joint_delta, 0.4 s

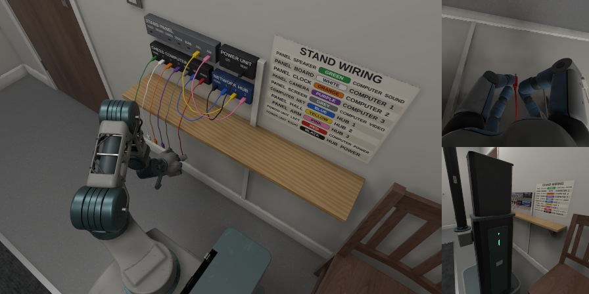R joints 10 48 66 120 20 -46 -15, 373 -440 593, 13 -67 -73, 78 -38 49, 16, tips 0 -13 157, 21 0 125, 0 22 158, -22 0 158. Torso joints 483. Base. Camera -220 66 1693, 35 -50 -80, -82 -58 0

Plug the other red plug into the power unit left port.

R629421479512377501340501t500500500i500500500m500500500 B500500500
